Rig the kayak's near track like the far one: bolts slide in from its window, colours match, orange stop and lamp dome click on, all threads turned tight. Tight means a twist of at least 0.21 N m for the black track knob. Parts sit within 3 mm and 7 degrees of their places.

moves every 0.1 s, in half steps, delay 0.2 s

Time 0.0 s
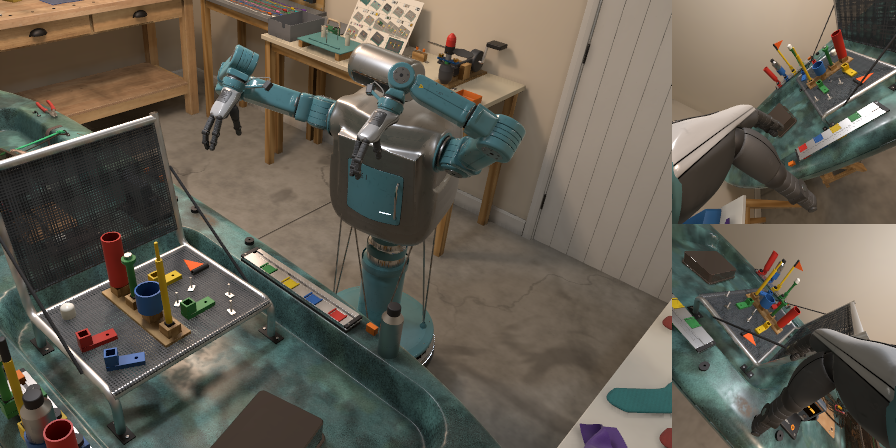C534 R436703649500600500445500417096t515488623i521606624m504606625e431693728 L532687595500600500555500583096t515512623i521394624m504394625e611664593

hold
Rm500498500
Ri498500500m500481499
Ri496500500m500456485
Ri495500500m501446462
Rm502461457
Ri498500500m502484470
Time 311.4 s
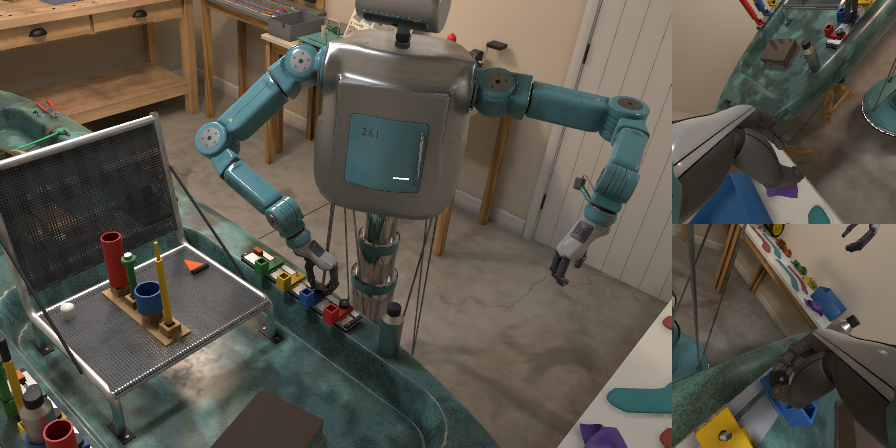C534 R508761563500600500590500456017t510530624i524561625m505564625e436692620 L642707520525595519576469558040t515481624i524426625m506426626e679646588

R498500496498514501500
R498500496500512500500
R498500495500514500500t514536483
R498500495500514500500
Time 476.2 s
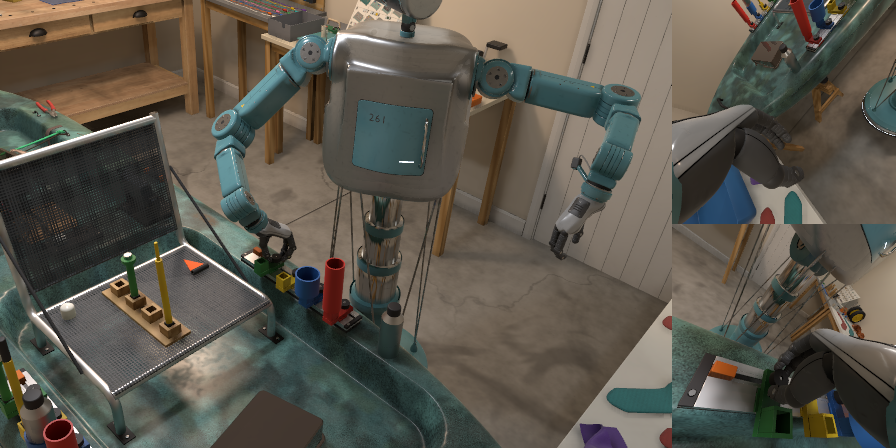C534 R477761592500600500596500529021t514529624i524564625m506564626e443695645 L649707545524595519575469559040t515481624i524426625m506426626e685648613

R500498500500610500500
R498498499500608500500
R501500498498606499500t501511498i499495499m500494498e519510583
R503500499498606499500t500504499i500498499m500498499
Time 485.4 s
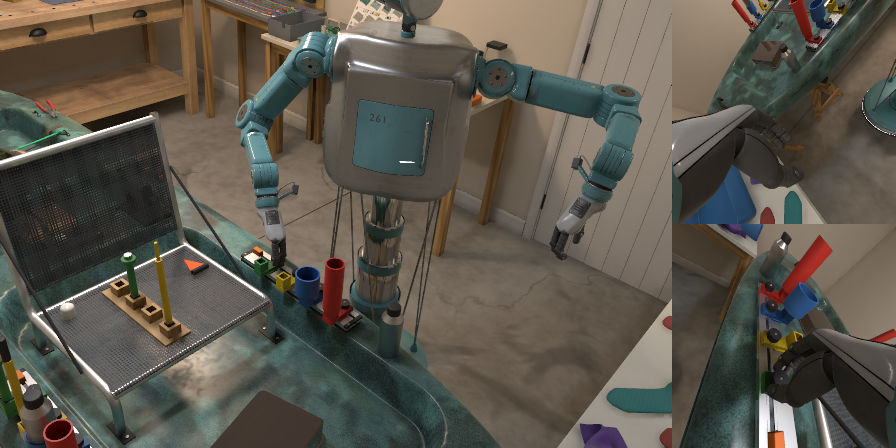C534 R477761592501600500524500403020t516529624i525563625m506565626e453703684 L650707545524595519575469559040t515481624i524426625m506426626e685648613

R498500499499498502500t500506498i499496499m500496498
R498500499499494502500t500501500i500499500m500499500
R498500499500472500500t500499500i501501500m500501500e466480483
R500500500502430501500t500498500i500502500m500502500
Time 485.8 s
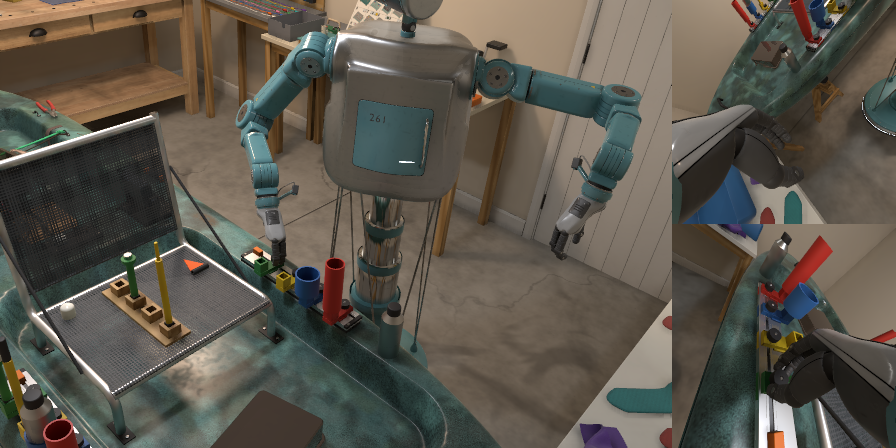C534 R477761592500600500525500403021t517528624i524564626m506565626e453702684 L649707545524595519575469559040t515481624i524426625m506426626e685648613

R500500500502402501500t500498500i500502500m500502500e413438424
R495502501500394500500t500498500i500503500m500503500
R497500501501390498500t500497500i500503500m500503500
R499498502501388498500t500498500i500503500
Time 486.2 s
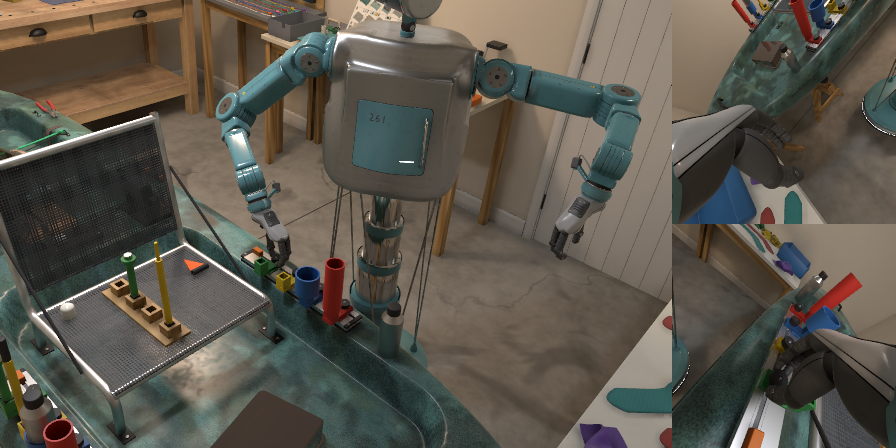C534 R477761591499600500569501428026t517526624i525566626m506568626e441694675 L649707545525595519575469559040t515481624i524426625m506426626e685648613

R502498501501390498500t499499500
R500500500501390498500
R500500500501390498500t499500500i499500500
R500498500501390498500
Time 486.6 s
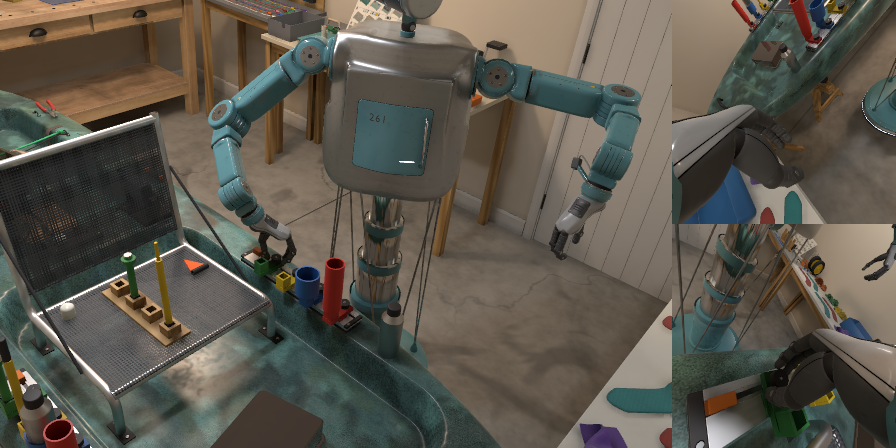C534 R477761592500600500599500510031t516524624i525569626m506570626e440693652 L649707545525595519575469559040t515481624i524426625m506426626e685648613

R499498502500390500500t499505500i499494500m500494500
R499498502502390501500i500494500
R498500499502430501500t499502500i500494500m500494499
R500500500502514501500t499499500i500494500m500493500
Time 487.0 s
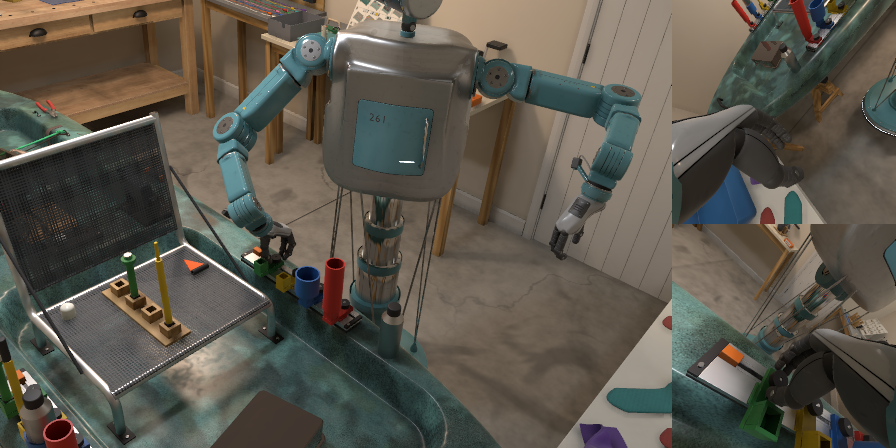C534 R477761592501600499569500572025t516526624i524566626m506567626e445694638 L649707545525595519575469559040t515481624i524426625m506426626e685648613

R499500502502582501500t500504499i500497499m500498499
R499500502500606500500t501510497i499497498m500497498
R498500499500610500500t502516496i499496498m500496497
R498500499500610500500i499494498m500494497
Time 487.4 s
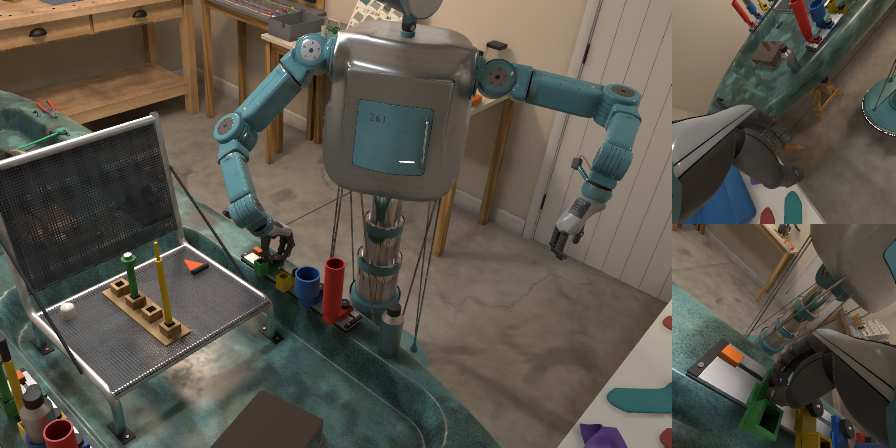C534 R477761592500600500587500549022t515526624i524563625m506564626e444694642 L649707545524595519575469559040t515481624i524426625m506426626e685648613

R500500500500610500500
R500500500500610500500
R498500499500610500500
R500500500498608499500t502513497e502496584
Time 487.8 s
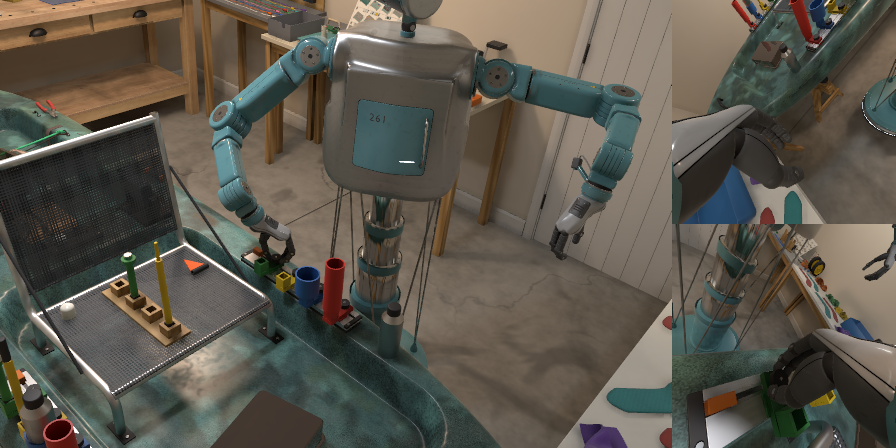C534 R477761592499600501598501480020t515528624i524563625m507564625e439694657 L649707545524595519575469559040t515481624i524426625m506426626e685648613

R503498499498606499500t501508498i499496499m500496499e531522585
R503498499498606499500t500501500i500499500m500499500e572554583
R500498500498576499500t500499500i500501500m500501500
R500500500500494500500t500499500i500502500m500502500
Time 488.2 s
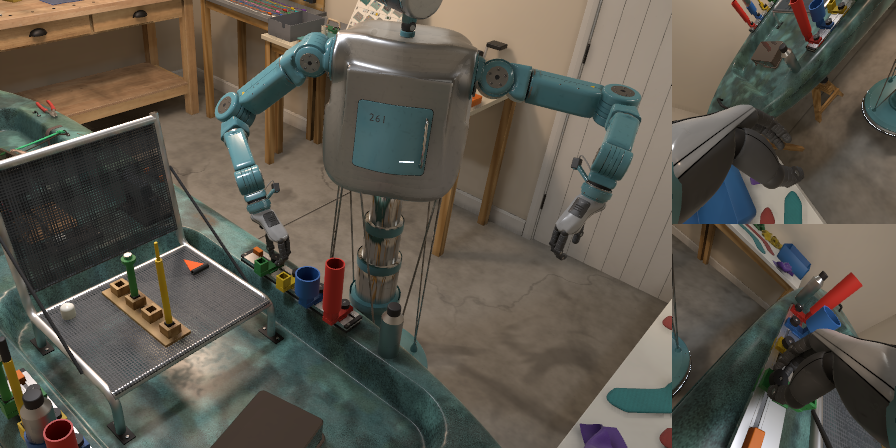C534 R477761592500600501555501416021t515528624i524563625m507564625e441694675 L649707545524595519575469559040t515481624i524426625m506426626e685648613

R500502500499424502500t500498500i500502500
R494502499500398500500i500503500m500502500e435450421
R496500500500394500500t500498500m500502500
R502498501500390500500t500499500i500502500
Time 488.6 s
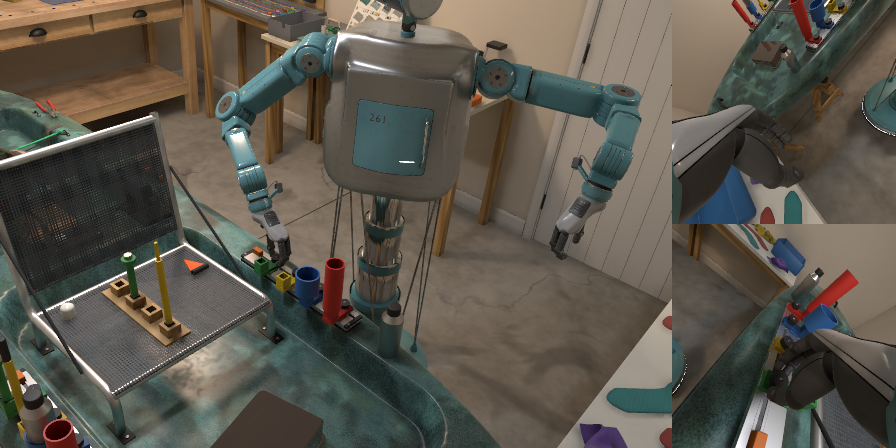C534 R477761591500600500572500431026t514525624i524566626m507567626e438692671 L649707545525595519575469559040t515481624i524426625m506426626e685648613

R502498501501388498500
R502498501501388498500i500502500m500501500
R500500500501390498500t501500500
R500500500500390500500
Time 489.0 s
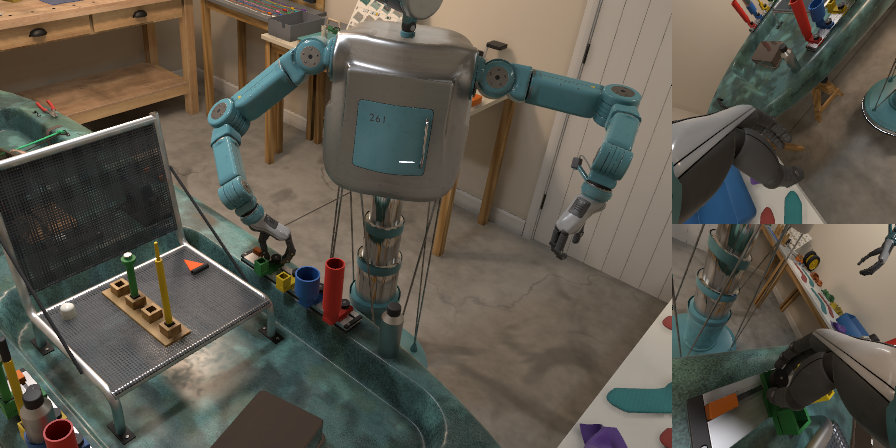C534 R477761592500600500600500505029t514524624i524568626m507568626e439693653 L649707545525595519575469559040t515481624i524426625m506426626e685648613

R502498501500388500500t501504500i499495500m500495500
R500498500502388501500t500505500m500494500
R498500499502416501500t500505500i500494500m500494500
R500500500502498501500t499499500i500494500m500499500
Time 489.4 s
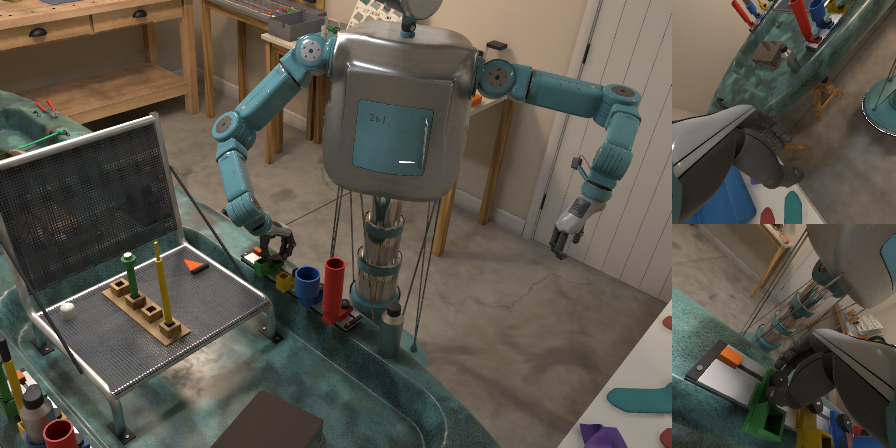C534 R477761592501600499572500569025t516526624i524567626m507566626e444694639 L649707545525595519575469559040t515481624i524426625m506426626e685648613

R502500501501572503500t499502499i500498499m500497498
R500500500502604501500t500508498i499498499m499495498
R500500500500610500500t502514496i499497498m499493497
R500500500500610500500t502515496i499496498
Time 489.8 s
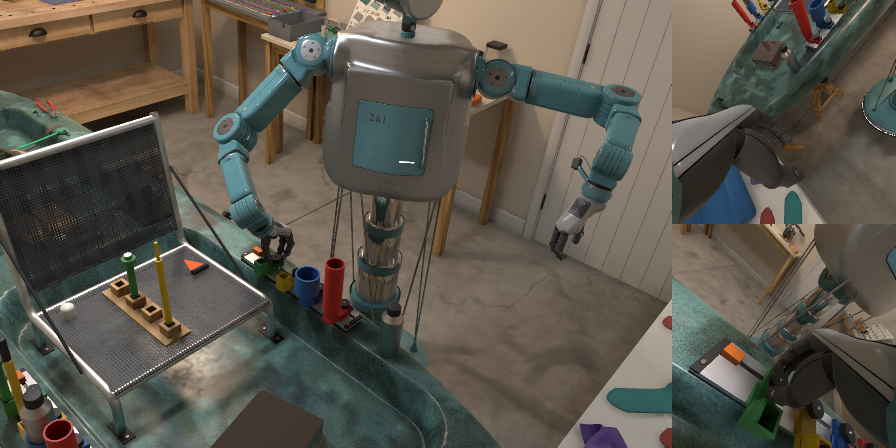C534 R477761592500600500579500561022t515526624i524563625m507564626e445694637 L649707545524595519575469559040t515481624i524426625m506426626e685648613

R500500500500610500500i499495499m500492498
R498500499500610500500i499495499m500492497
R498500499500610500500t502512497
R500500500498606499500e498492582
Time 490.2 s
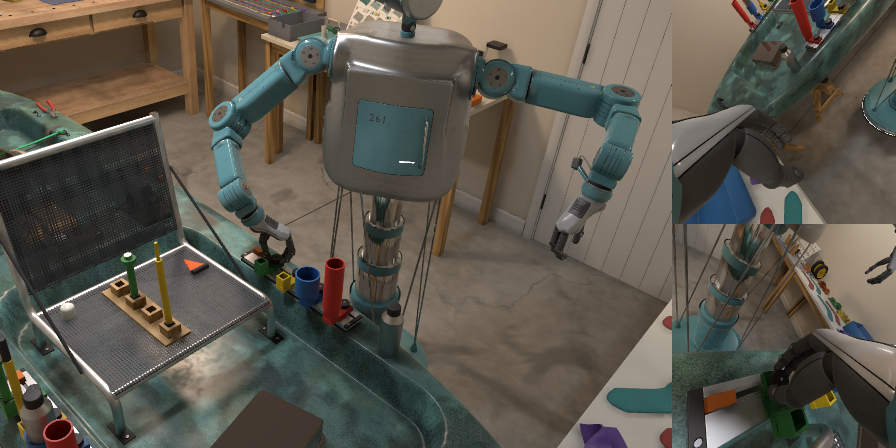C534 R477761592500600501596500474020t515529624i524563625m507565626e438693660 L649707545524595519575469559040t515481624i524426625m506426626e685648613

R503500499498604499500e530520584
R503500499500606500500e568552586
R500500500500600500500
R496498500499562502500
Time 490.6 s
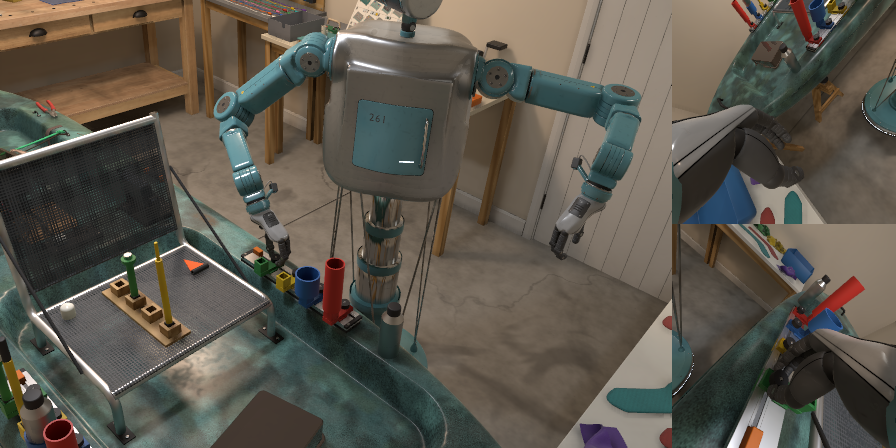C534 R477761592501600501558500419020t516528624i524563625m507564626e440693674 L649707545524595519575469559040t515481624i524426625m506426626e685648613

R497500501499522502500
R498500499
hold
Rt501509498i499496499m500495498
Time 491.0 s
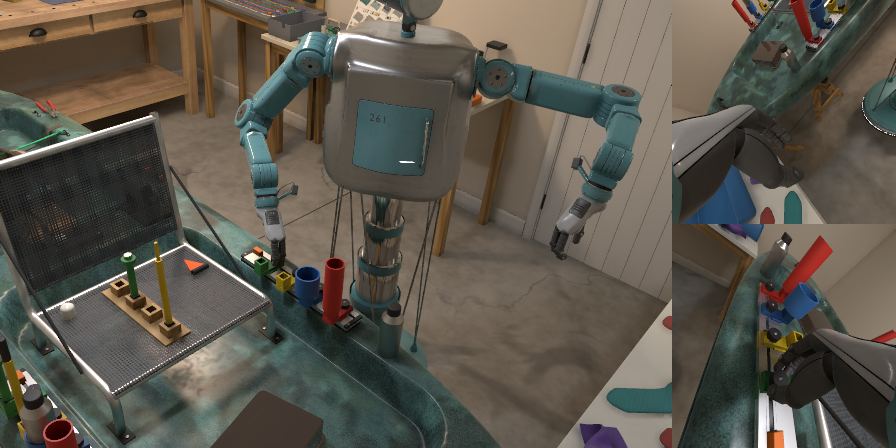C534 R477761592501600500524500403020t516528624i524563625m507564626e453702684 L649707545524595519575469559040t515481624i524426625m506426626e685648613

R500500500502496501500t500503500i500499500m500498500
R500500500500482500500t500499500i500501500m500501500
R503500499500444500500t500499500i500501500m500501500
R502502501500410500500t500498500i500502500m500502500e413438431
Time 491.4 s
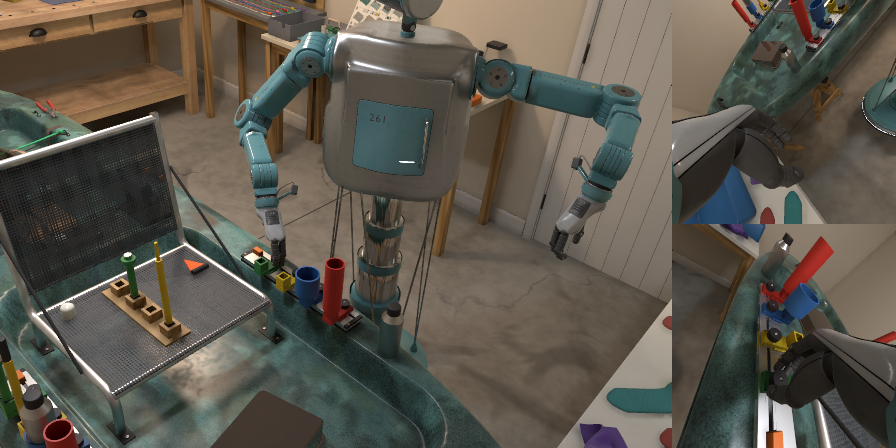C534 R477761592500600500527500404022t516527624i524564626m507565626e453702684 L649707545524595519575469559040t515481624i524426625m506426626e685648613

R495500501500398500500t500498500i500503500m500502500
R497500501501398498500t500497500m500503500e469478422
R500498500501394498500t500499500
R504498500501392498500
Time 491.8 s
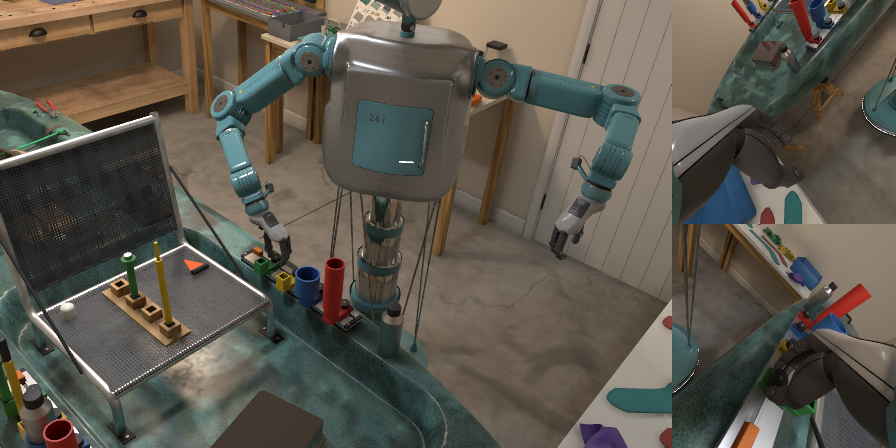C534 R476761592499600500578501438027t516525624i524567626m507567626e438692671 L649707545525595519575469559040t515481624i524426625m506426626e685648613

R503498499501390498500i500502500
R500500500500390500500t499500500m500501499
R500500500500390500500m500500499
R500500500500392500500t499503500i500496500m500496500
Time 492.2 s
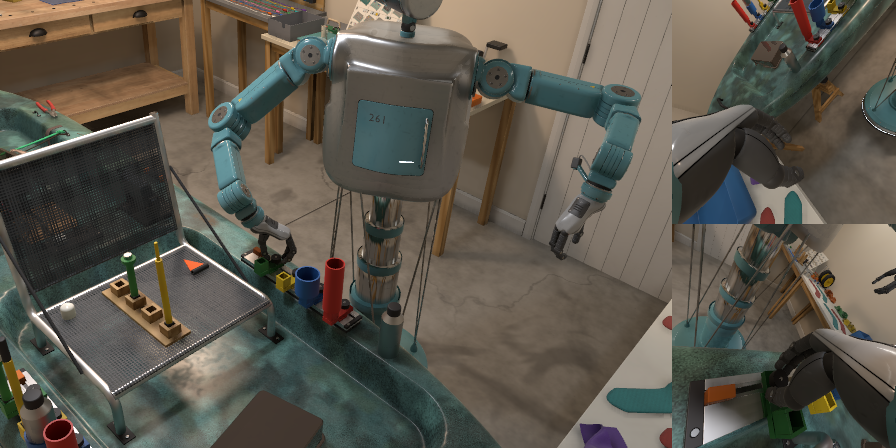C534 R477761592500600500597500523030t516524624i524569626m507569626e441694649 L649707545525595519575469559040t515481624i524426625m506426626e685648613

R500500500502392501500t500505500i500494500m500495500
R500500500501406503500t499500500i500494500m500495500
R501500498501480503500i500494500m500494500
R502500501502562501500t499501500i500498500m500499500
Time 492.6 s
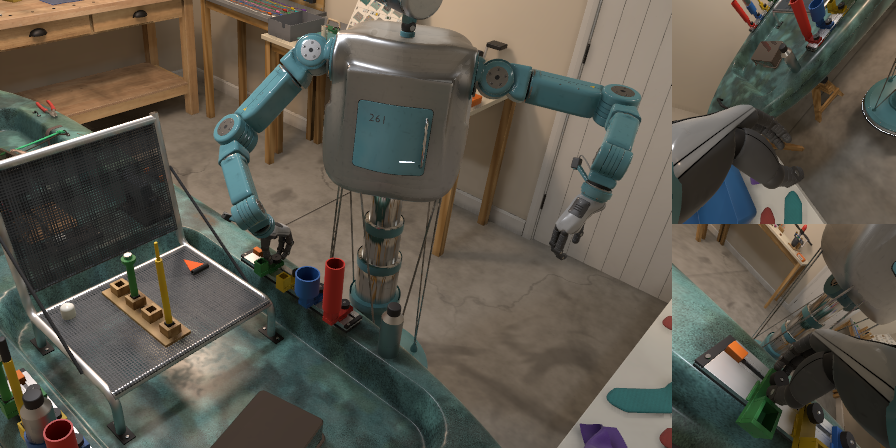C534 R477761592501600500561499579023t516527625i524565626m507566626e446694636 L649707545525595519575469559040t515481624i524426625m506426626e685648613

R500500500500602500500t500508499i499498499m499499499
R498502499500610500500t502513497i499497498m499497498
R500500500500610500500t503515496i499495498m499494497
R500500500500610500500i499494498m500493497
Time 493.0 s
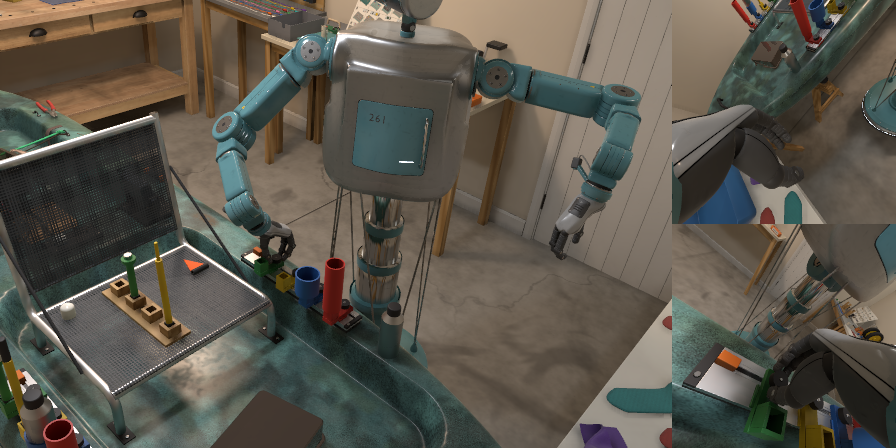C534 R477761592500600500593500538021t514528624i524563625m506565626e443694645 L649707545524595519575469559040t515481624i524426625m506426626e685648613

R500500500500610500500i499492498
R500500500500610500500
R500500500498608499500
R501500498498606499500t502510497i499494498m500494498e522514585
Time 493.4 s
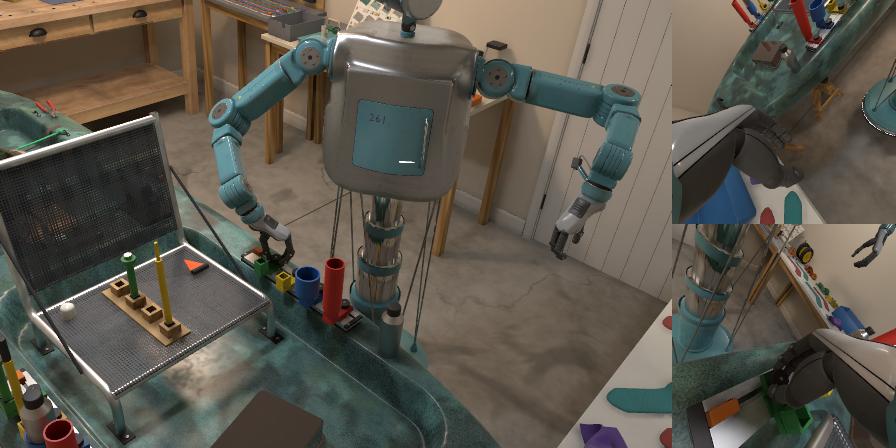C534 R477761592500600501591501458020t515529624i524563625m506565625e438692664 L649707545524595519575469559040t515481624i524426625m506426626e685648613

R503500499500606500500t501504499i499498499m500498499e562548585
R500500500500598500500t500501500i500501500m500501500
R500500500499528502500t500499500i500502500m500502500
R500500500499446502500t500499500i500502500m500502500e446460457
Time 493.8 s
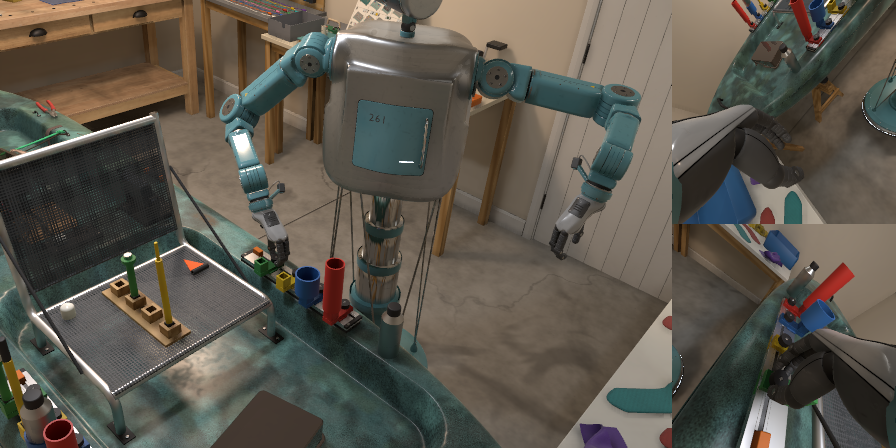C534 R477761592501600501545500411021t515528624i524563625m507565625e443696677 L649707545524595519575469559040t515481624i524426625m506426626e685648613

R497502498500404500500t500498500i500502500m500502500
R496502500501396498500t500497500i500503500m500503500e457468419
R499498502500392500500t500498500m500502500
R503498502499388497500t501500500
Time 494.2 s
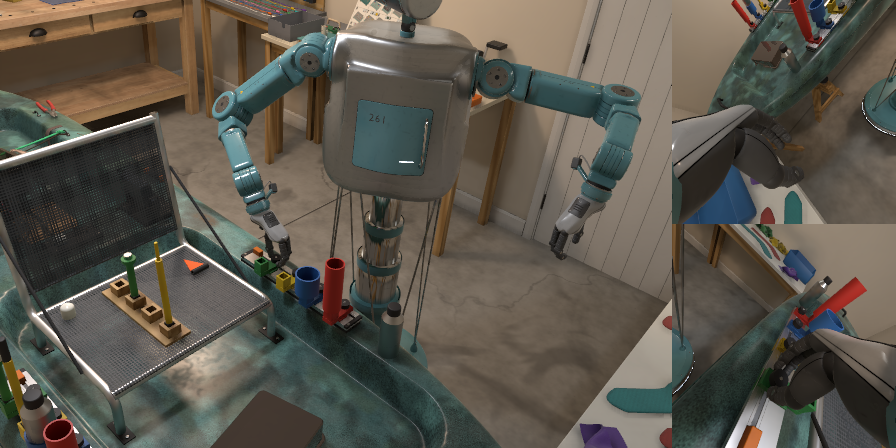C534 R476761591499600500574501432026t515526624i525566625m507568625e439693673 L649707545525595519575469559040t515481624i524426625m506426626e685648613

R502498501501388498500i500502500
R503500499501388498500t501500500
R501500498500388500500t500499500
R500500500502390501500t500501500i499498500m500498500
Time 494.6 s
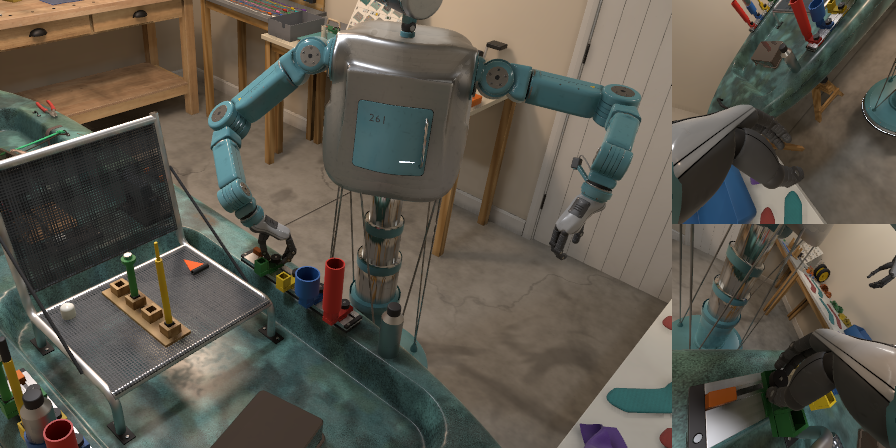C534 R477761592501600500598499517029t516525624i524569625m507569625e440694650 L649707545525595519575469559040t515481624i524426625m506426626e685648613

R502498501502390501500t499504500i499495500m500495500
R500498500501394503500t499500500m500495500
R501500498501462503500i500495500m500495500
R503500499502548501500i500495500
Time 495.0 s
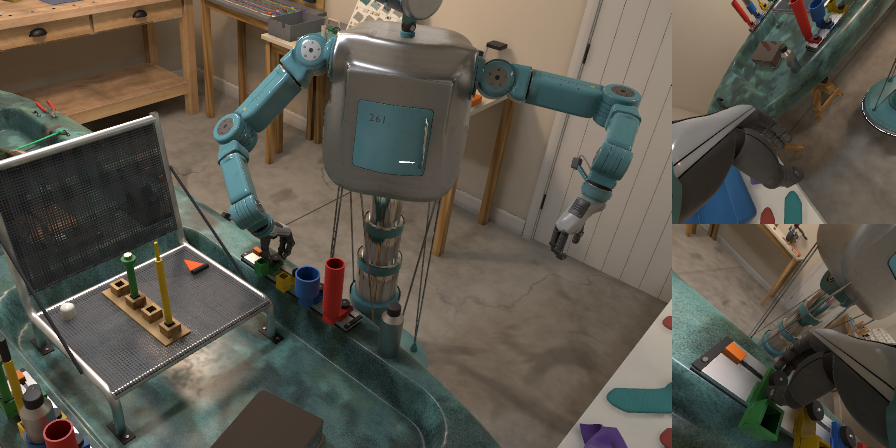C534 R477761592501600500564500577025t517526624i524566625m507566625e445694637 L649707545525595519575469559040t515481624i524426625m506426626e685648613

R499502502500596500500t500503500i500499500m500499500
R497502501500608500500t502509499i499499499m500498499
R498500499500610500500t503514497i499497498m500496498
R500500500500610500500t503513497i499494498m499494497
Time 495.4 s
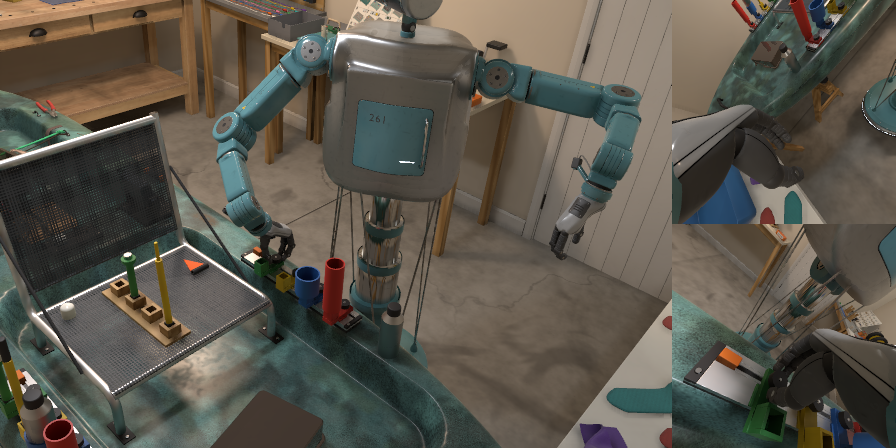C534 R477761592500600500586500551023t514526624i524563626m507564626e444694639 L649707545524595519575469559040t515481624i524426625m506426626e685648613

R500500500501610498500t502513497i499492498m499492497
R500500500501612498500
R500500500500610500500
R503500499500606500500e518510584
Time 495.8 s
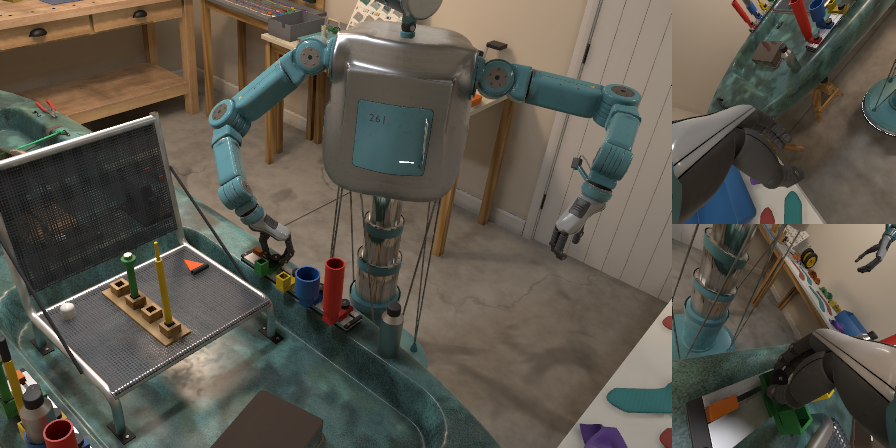C534 R477761592500600501596500472020t516528624i524563625m506564625e439693659 L649707545524595519575469559040t515481624i524426625m506426626e685648613

R503500499498604499500e554540587
R503500499497606501500
R500500500499578502500
R497500501499536502500
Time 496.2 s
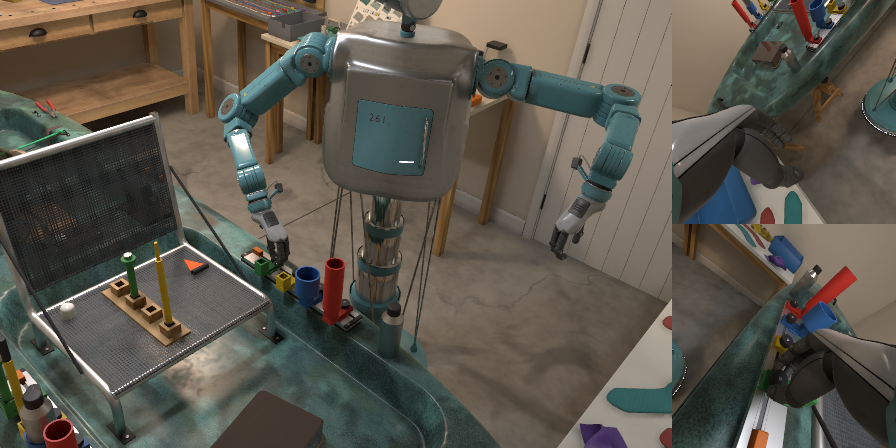C534 R477761591501600501548500412020t516528624i524563625m506563625e443696676 L649707545524595519575469559040t515481624i524426625m506426626e685648613

hold
hold
R500500500500496500500t501512497i499494498m500494498
R500500500500486500500t500505499i499497499m500497499
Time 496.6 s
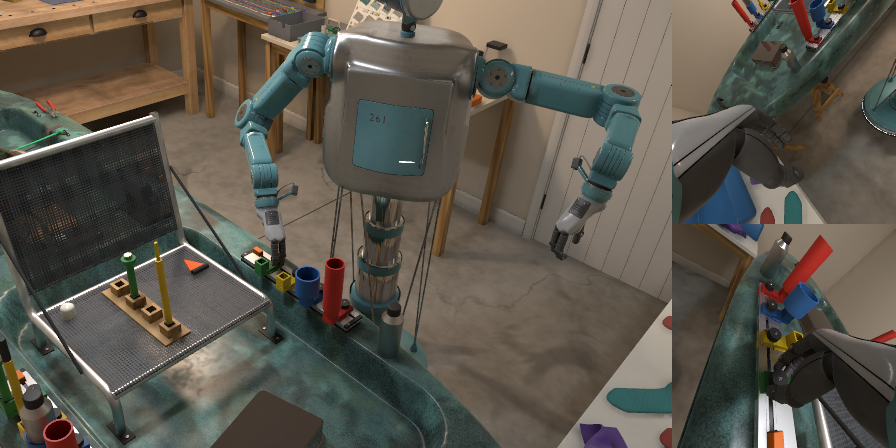C534 R477761591500600500524500403020t516528624i524563625m506563625e453702684 L649707545524595519575469559040t515481624i524426625m506426626e685648613

R503500499500450500500t500499500i500501500m500501500e441462463
R502500501500412500500e414440434
R497500501500398500500t500499500i500502500m500502500
R497500501500396500500t499498500i500502500m500502500e464474419
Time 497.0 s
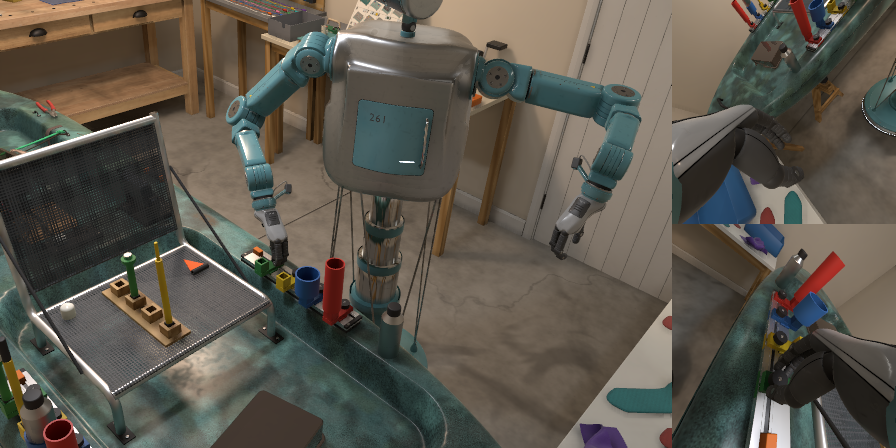C534 R477761592500600500556500417023t516526625i524564625m506564625e442695676 L649707545525595519575469559040t515481624i524426625m506426626e685648613

R499500502501394498500t499496500i500503500m500504500
R502498501501392498500t500497500
R501498498500390500500
R500500500500390500500t500500499i500501500m500501500
